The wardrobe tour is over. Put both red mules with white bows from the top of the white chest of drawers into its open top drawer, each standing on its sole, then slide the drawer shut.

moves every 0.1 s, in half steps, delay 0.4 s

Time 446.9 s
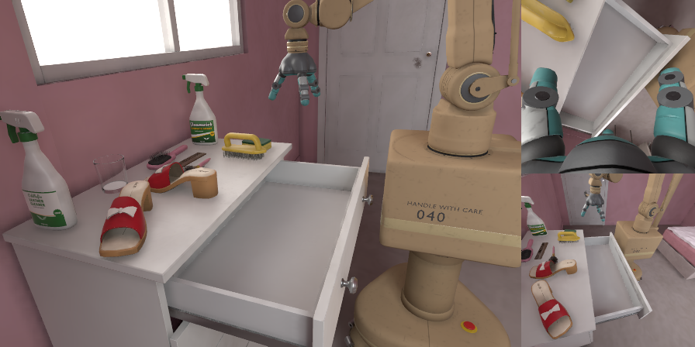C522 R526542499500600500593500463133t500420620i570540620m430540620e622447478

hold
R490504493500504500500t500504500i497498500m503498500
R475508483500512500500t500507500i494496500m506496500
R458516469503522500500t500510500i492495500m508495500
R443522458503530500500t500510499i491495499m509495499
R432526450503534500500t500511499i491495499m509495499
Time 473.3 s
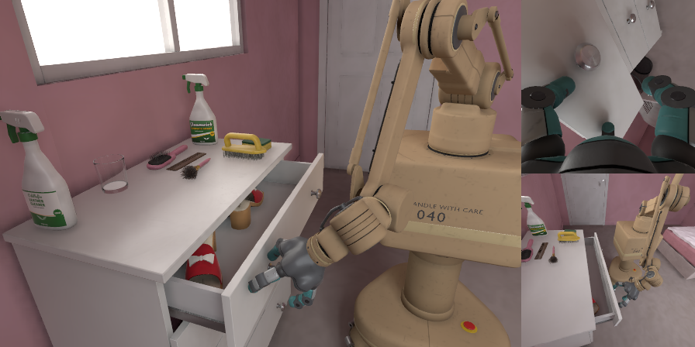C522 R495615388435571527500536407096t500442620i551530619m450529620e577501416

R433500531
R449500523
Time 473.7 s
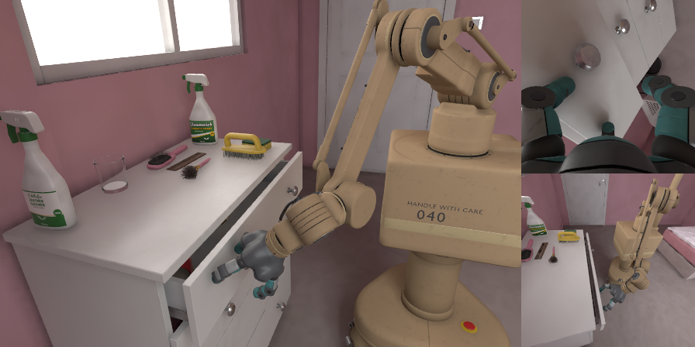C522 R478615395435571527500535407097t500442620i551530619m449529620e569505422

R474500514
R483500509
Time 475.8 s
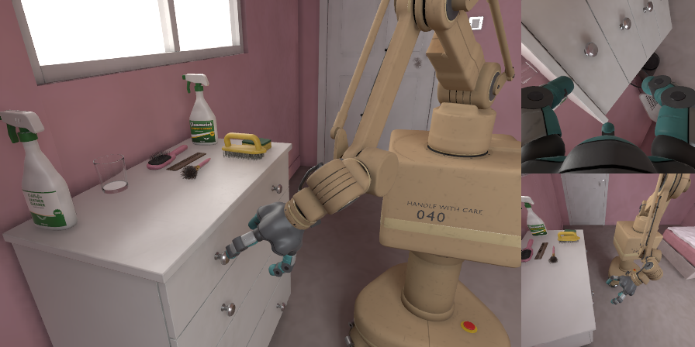C522 R492598390435571527500535406098t500440619i551530619m449530619e580489423

hold
hold
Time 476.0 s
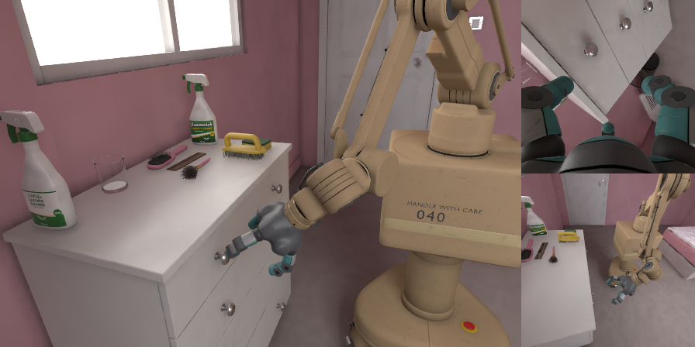C522 R492598390435571527500535406098t500440619i551530619m449530619e580489423

hold
hold
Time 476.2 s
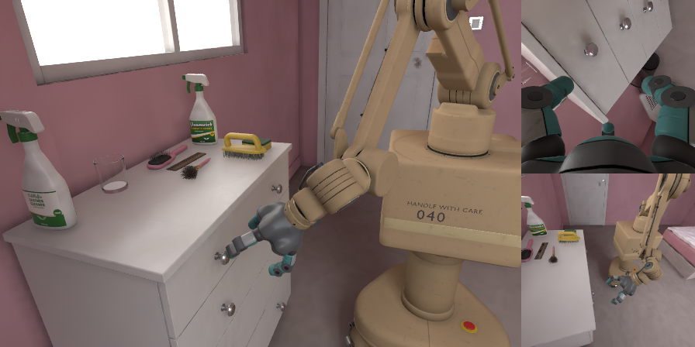C522 R492598390435571527500535406098t500440619i551530619m449530619e580489423

done
